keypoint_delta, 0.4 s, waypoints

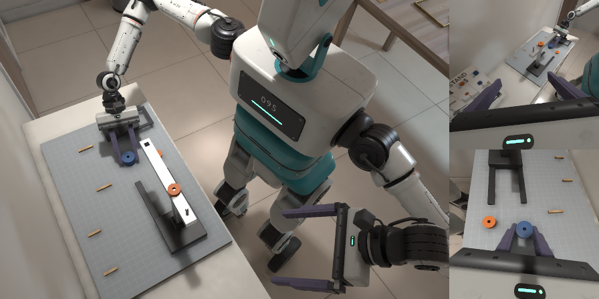R -260 1058 635, 19 80 -57, -95 0 -31, 43. L 163 716 233, -71 67 20, 23 -5 97, 128. Base. Camera 1095, 5 84 54, 100 -6 0

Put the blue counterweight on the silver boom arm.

R512342482496501503522501504 B500500500
